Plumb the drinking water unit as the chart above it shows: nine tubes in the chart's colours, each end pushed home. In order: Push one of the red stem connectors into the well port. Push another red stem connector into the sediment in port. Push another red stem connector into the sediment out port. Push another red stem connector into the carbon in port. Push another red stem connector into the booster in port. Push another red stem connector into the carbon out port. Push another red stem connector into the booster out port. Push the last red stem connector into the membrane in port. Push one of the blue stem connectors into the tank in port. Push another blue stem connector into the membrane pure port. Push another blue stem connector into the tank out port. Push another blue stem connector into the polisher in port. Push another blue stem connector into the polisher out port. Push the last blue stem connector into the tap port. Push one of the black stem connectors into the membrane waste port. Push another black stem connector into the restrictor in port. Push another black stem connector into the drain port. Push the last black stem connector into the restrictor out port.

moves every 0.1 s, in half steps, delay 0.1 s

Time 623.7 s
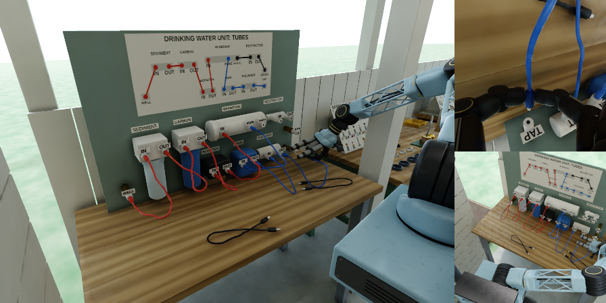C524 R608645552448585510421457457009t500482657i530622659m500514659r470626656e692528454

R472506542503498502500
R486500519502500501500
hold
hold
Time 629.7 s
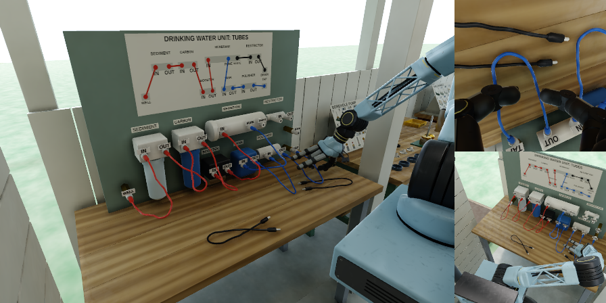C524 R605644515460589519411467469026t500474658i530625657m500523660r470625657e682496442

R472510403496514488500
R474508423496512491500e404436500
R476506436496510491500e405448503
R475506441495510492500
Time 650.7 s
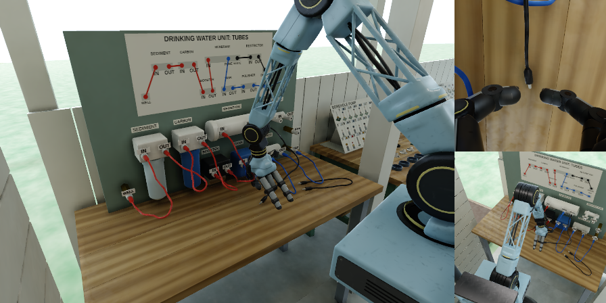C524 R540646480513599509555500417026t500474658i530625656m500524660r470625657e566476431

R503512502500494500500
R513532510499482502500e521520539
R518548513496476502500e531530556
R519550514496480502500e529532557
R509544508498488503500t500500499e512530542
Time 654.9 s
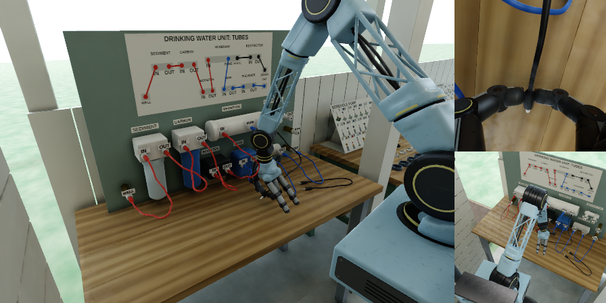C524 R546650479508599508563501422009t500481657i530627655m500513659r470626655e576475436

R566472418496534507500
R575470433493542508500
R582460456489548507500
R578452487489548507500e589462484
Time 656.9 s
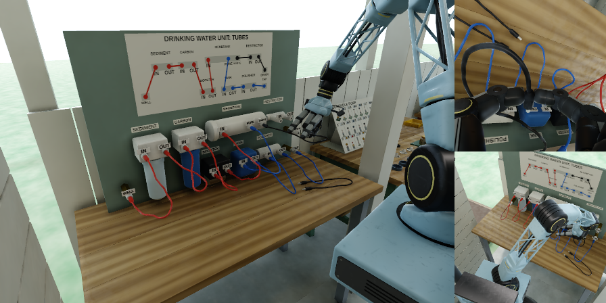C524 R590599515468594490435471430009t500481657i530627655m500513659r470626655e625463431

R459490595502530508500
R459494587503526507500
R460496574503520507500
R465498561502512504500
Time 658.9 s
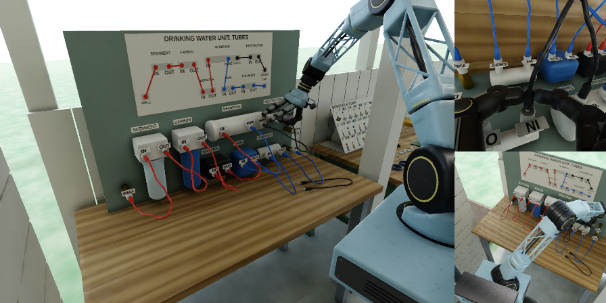C524 R573596549459591502421466449009t500481657i530627655m500514659r470626655e620477448

R500500500
R502500501
R501500503
R497500505
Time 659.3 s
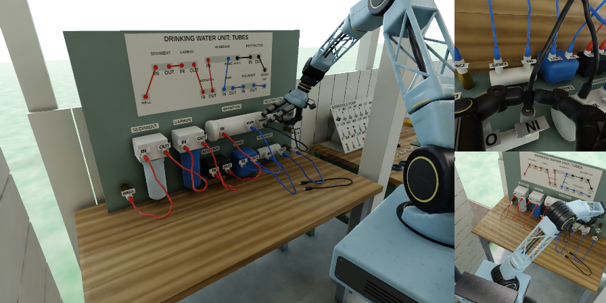C524 R573597549459591502421466449009t500481657i530627655m500514659r470626655e620477448

R494500510
R492500514
R491498515
R489500514
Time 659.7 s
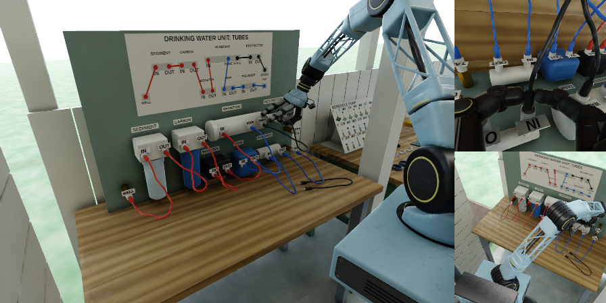C524 R572597550459591502421466449009t500481657i530627655m500514659r470626655e620478449

R489498514
hold
hold
R496498507
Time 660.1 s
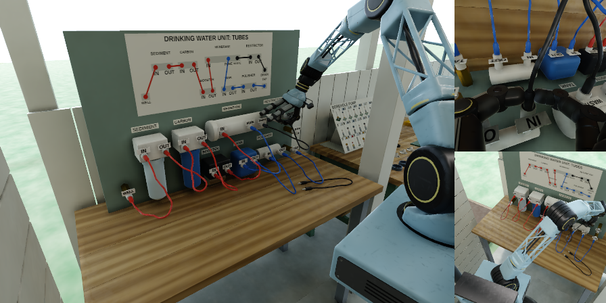C524 R571597551459591502421466449009t500482656i530627655m500514659r470626655e619479450

hold
R496498507
R498498503
R501498498
R502498497
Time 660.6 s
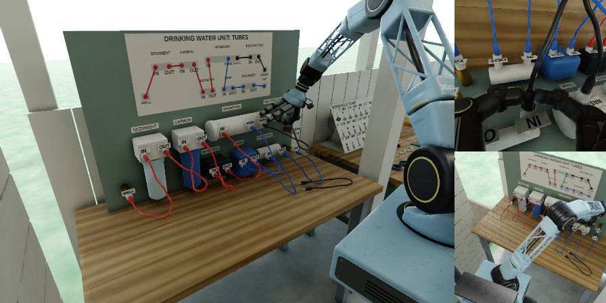C524 R571597551459591502421466449009t500482657i530627655m500514659r470626655e619479450

R502498497
R504498498
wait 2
Rt500510494m500482490
Rt500502499m500495498
Rt500499500m500499500
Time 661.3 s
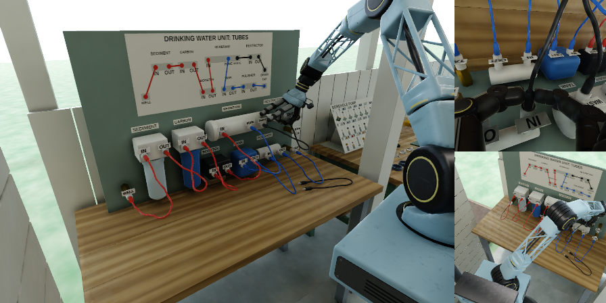C524 R572597551459591502421466449010t500481657i530627655m500514660r470626655e620478450

Rm500500499
Rt500499499m500500499
Rm500500499
R501500498t500496499m500502499
R498500499t500492501i500499501m500508499
R498500499t500494501m500509500r500499501
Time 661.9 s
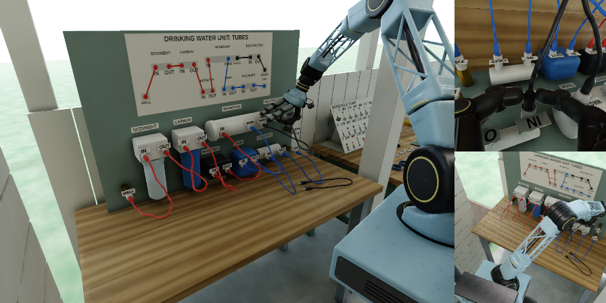C524 R572596551459591502421466449015t500479656i530627655m500517660r470626655e620478450

Rt500498501m500506500
Ri500499501m500501501r500499501
hold
hold
hold
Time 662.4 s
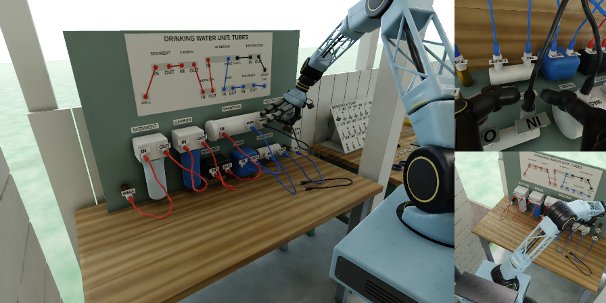C524 R572597551459591502421466449026t500474657i530625656m500524660r470625656e620478450

R517484484
R537470466500498500500
R557462448499490497500e518458455
R568470438499480495500e519462458
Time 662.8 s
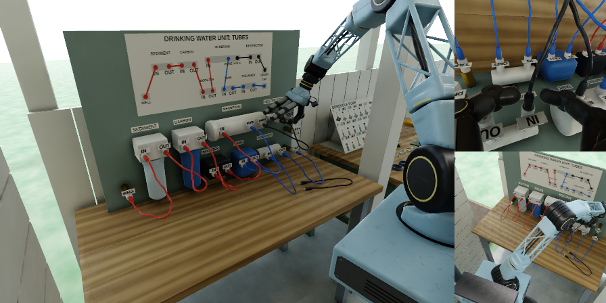C524 R577593547459591502422466448026t500474657i530625656m500523660r470625656e621475446

R574484435498470492500
R584494431499464490500
R586506428501456487500
R582518426502448485500
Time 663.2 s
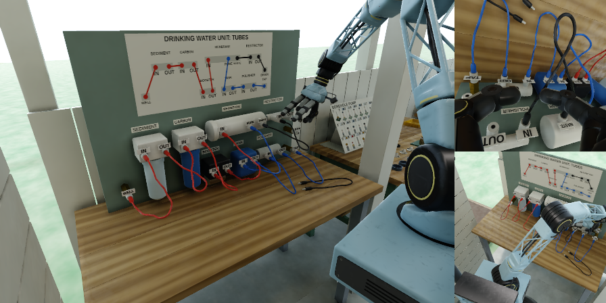C524 R592590533464593494433470432026t500474657i530625656m500523660r470625656e626468438

R573536425504440486500
R568552427507436485500
R557566429510432487500
R545570434512432488500
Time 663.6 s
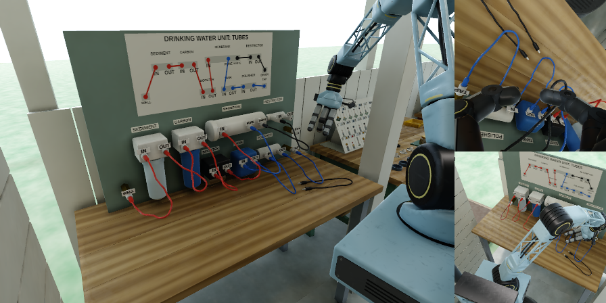C524 R607598518477597487464479409026t500474657i530625656m500523660r470625656e631465433

R532562447510446492500e540506496
R521546466506462494500e564512499
R516536474505472496500e572516501
R510534476505472499500e567518501
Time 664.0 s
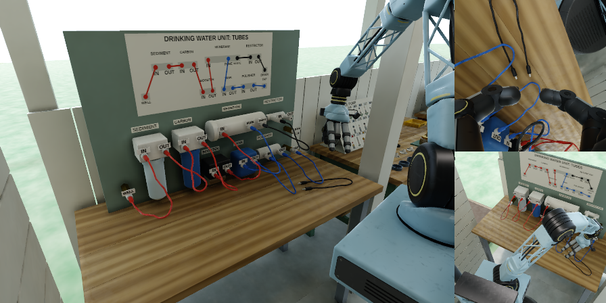C524 R614610508487598487500487401026t500474657i530625656m500523660r470625656e642466431

R508538475505470499500e570522500
R512546472507466500500e582530503
R513554471509460501500e595540506
R512560468511456502500e600550509
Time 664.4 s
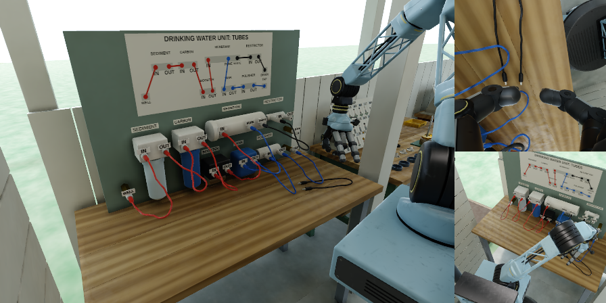C524 R616619502490599489525492403026t500474657i530625656m500523660r470625656e658472432

R503564472511456502500e597564517
R495570478508456502500e597578526
R484572488507456504500e589592535
R466572505505462503500e562598552
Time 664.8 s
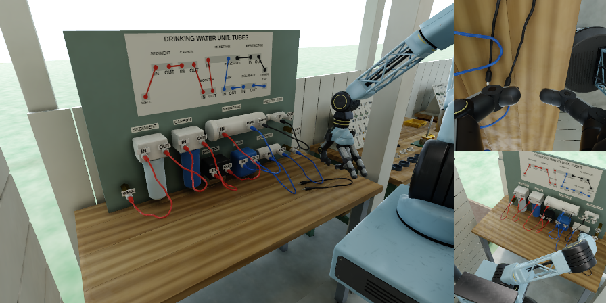C524 R616631498491599492551498414026t500474657i530625656m500523660r470625656e673483435

R448568524503468502500e534602567
R437560539502476501500e507594574
R437546546499484502500e489580568
R445530548500492500500e479562558
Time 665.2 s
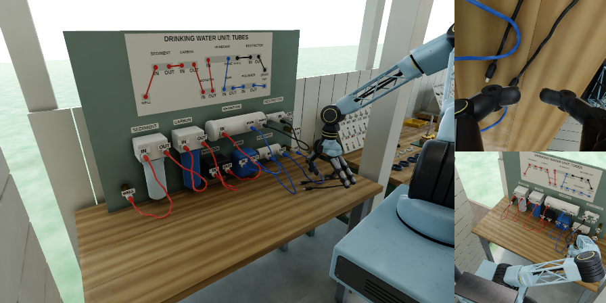C524 R604645504491599491569500427026t500474657i530625656m500523660r470625656e681507451

R450518547500496500500e476548547
R455510543e476534537
R464504537e476524528
R477502523
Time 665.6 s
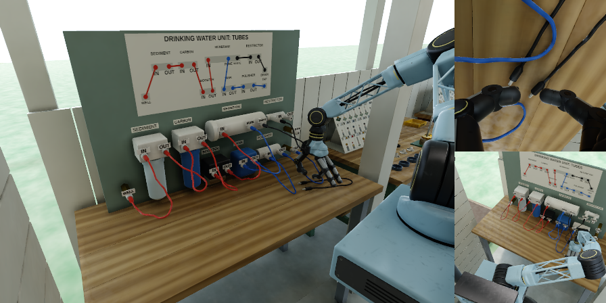C524 R596648512491599491570500429026t500474657i530625656m500523660r470625656e678514458

R492500509
hold
hold
hold
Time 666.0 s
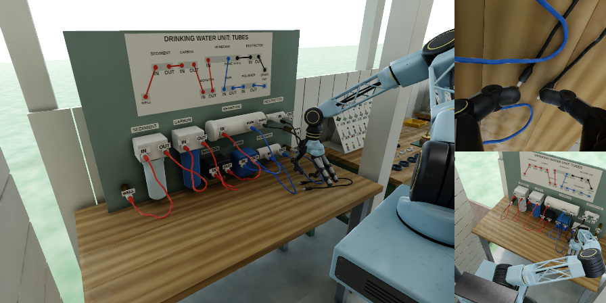C524 R594648515491599491570500429026t500474657i530625656m500523660r470625656e676516460

R502520504500504500500
R504542509501508498500
R504552509501508498500
R501548505501506498500
R502540501
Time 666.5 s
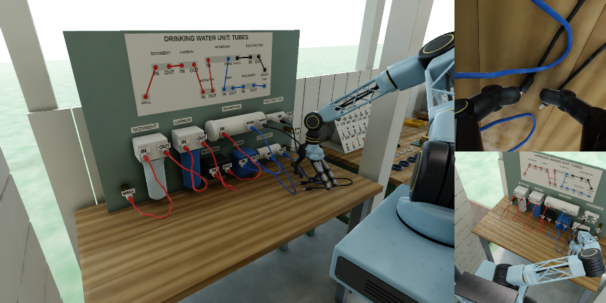C524 R594655516491599492567500426026t500474657i530625656m500523660r470625656e674519462

R502534501
R502518501
hold
Rt500500501
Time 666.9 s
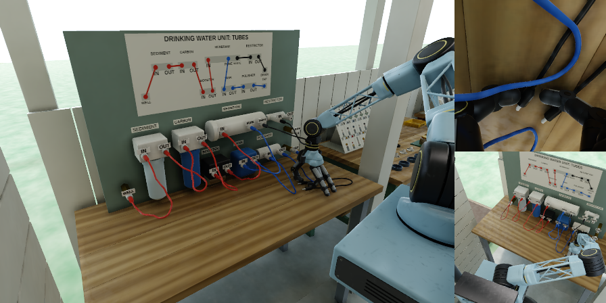C524 R595661516491599492566500425025t500475657i530625656m500523659r470625656e673522465

Rm500501501
hold
Rt500502501m500498501
Rt500504501m500496501
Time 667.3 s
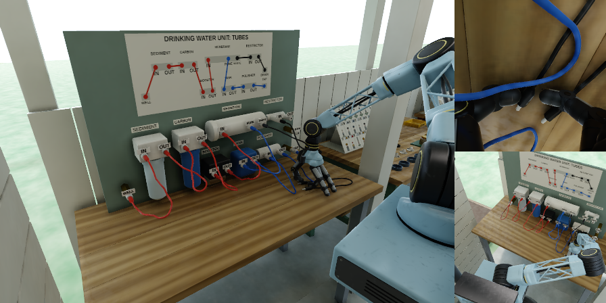C524 R595661516491599493566500425024t500475657i530625656m500523659r470625656e673522465

hold
Rt500504500m500496500
Rt500503500m500496500
Rt500503500m500496500
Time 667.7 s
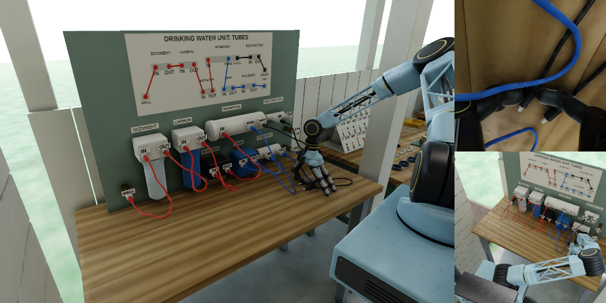C524 R595661516491599493566500425017t500478658i530625656m500519659r470625656e673522465

Rt500502498i500498502m500494497r500498502
Rt500508495i500493506m500485492r500493506
Rt500513492m500477485r500493506
R498502499t500513493i500493506r500492506
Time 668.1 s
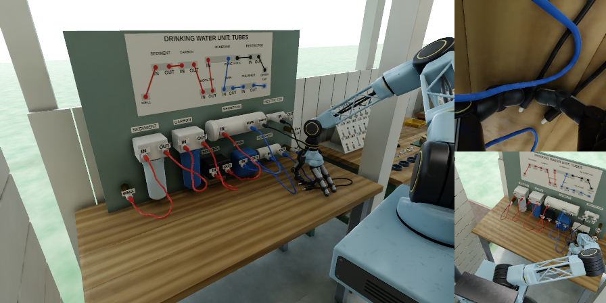C524 R595661516491599492566500425012t500480656i530625657m500515658r470623658e673522465

R498502499t500515492i500493506m500478487r500492506
Ri500493506m500478488r500492506
Rt500515492i500493506r500492505
Rt500515492i500492506r500492505
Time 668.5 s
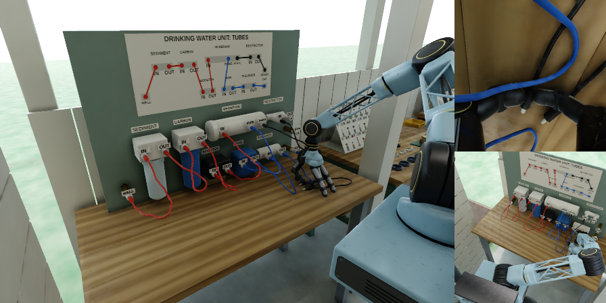C524 R595661516492599492566499425009t500481656i530623659m500514658r470615665e673522465

Rr500492505
Ri500503497r500505497
Ri500505496r500514489
Ri500504497r500514488
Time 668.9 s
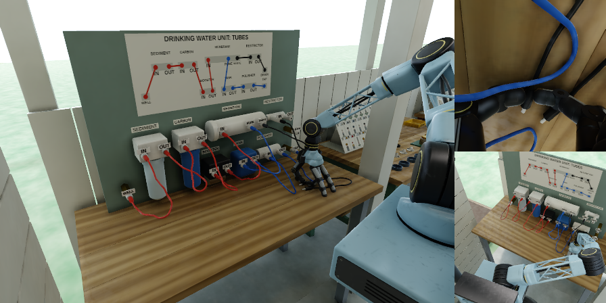C524 R595661516492599491566498425009t500482657i530621659m500514658r470613666e672522465

Rr500511490
hold
Rr500501499
Rm500477486
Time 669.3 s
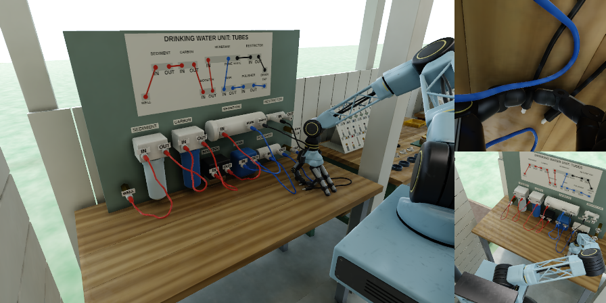C524 R595661516491599492566500425009t500482656i530626656m500514658r470628654e673522465

hold
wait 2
R511484481e519486484
R522464460500502500500
R538448437500508500500
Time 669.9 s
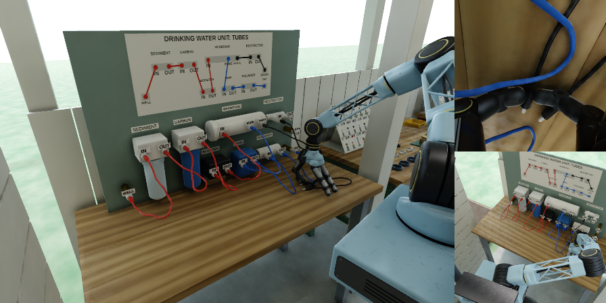C524 R597658513491599492566500425009t500482657i530626656m500514658r470627655e676519462

R542446423500510500500
R549452411500514500500e540428426
R553452408500516500500e541428420
R561442422499524502500
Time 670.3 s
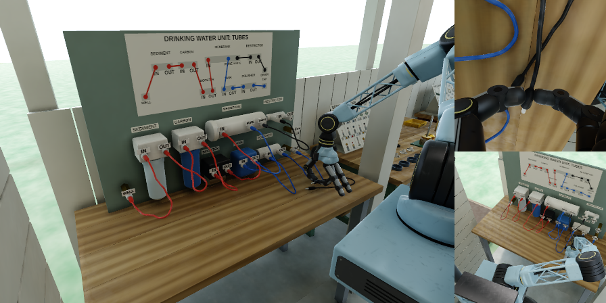C524 R605649498491599494560501420009t500482657i530626656m500514658r470627655e681507452

R566428444497530501500
R570418481496538502500
R568410515495544504500
R563410547495546504500
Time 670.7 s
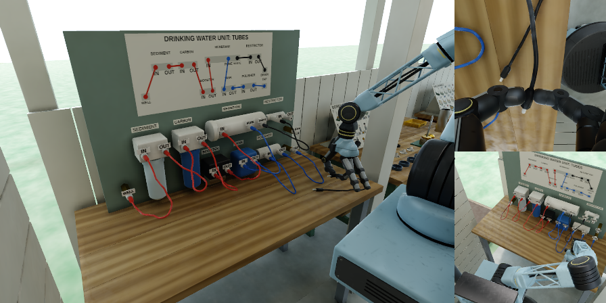C524 R618634490489599496540501408009t500482657i530626656m500514658r470627655e688492433

R556414562497544505500
R545420576497544505500e511490474
R540428585497548505500
R525438597499552506500
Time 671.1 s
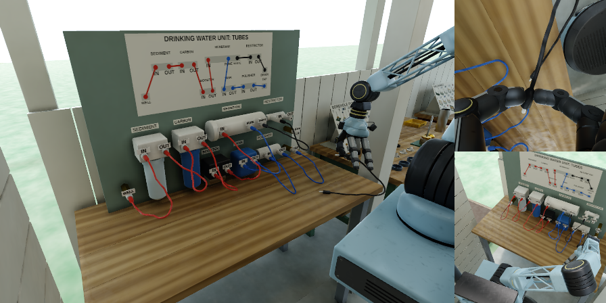C524 R629617502485599498509500400009t500482657i530626656m500514658r470627655e691486422

R508452606500554504500
R485472610501554503500
R466492610502554501500
R447514603503550499500
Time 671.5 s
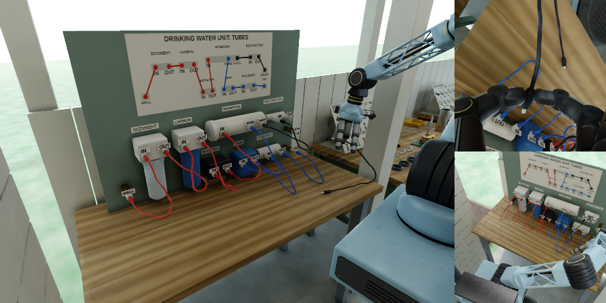C524 R629609524482598504471498404009t500482657i530626656m500514658r470627655e686486427

R438526595502546497500
R433532588502540497500
R433532583503536499500
R439530578503530499500e440532564
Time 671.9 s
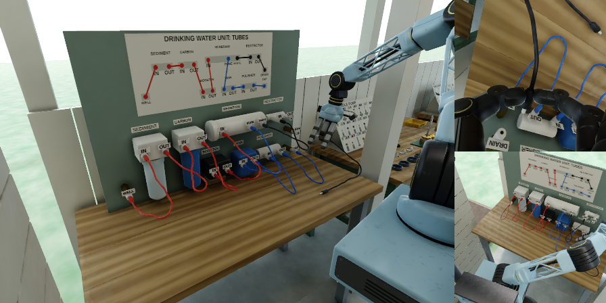C524 R615615545485598509440499420009t500482657i530626656m500514658r470627655e669491447

R445526572503526499500e443534559
R452518564502518497500e451532550
R462508552503510499500e461526537
R477502530503504499500e478514522
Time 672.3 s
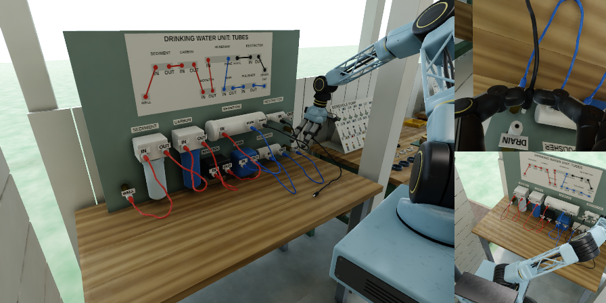C524 R606619558487599511430499429009t500482657i530626656m500514658r470627655e659498458

hold
R500500500
hold
hold
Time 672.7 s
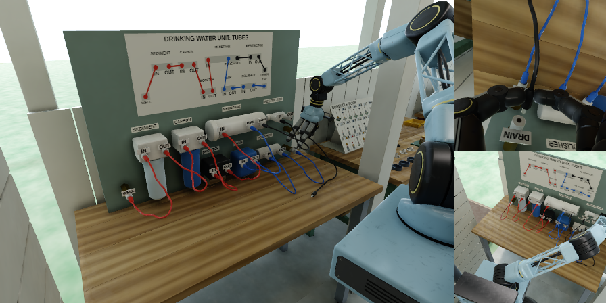C524 R605619560488598512430500429009t500482657i530626656m500514658r470627655e658499458

R493500512
R485500524498502499500
R486502527
R489500522
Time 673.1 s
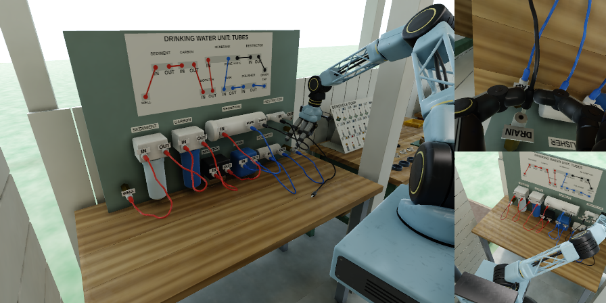C524 R602619564488599511429499430009t500482657i530626656m500514658r470627655e656501461

R493498515
R490498513
R493502508501500498500
R495500504
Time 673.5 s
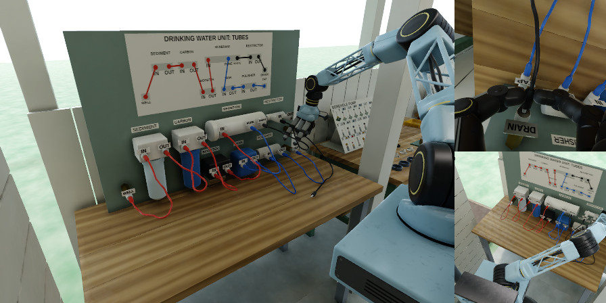C524 R601619566488599511429500430009t500482656i530626656m500514658r470627655e655503463

R496498502
hold
hold
R494498506504500505500
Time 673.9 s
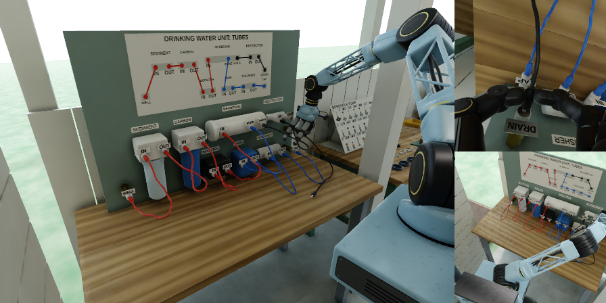C524 R601619566489599512429500430009t500482656i530626656m500514658r470627655e654502463

R494496510508500507500
R492494514508500507500
R488496516506500506500
R487498518504500505500
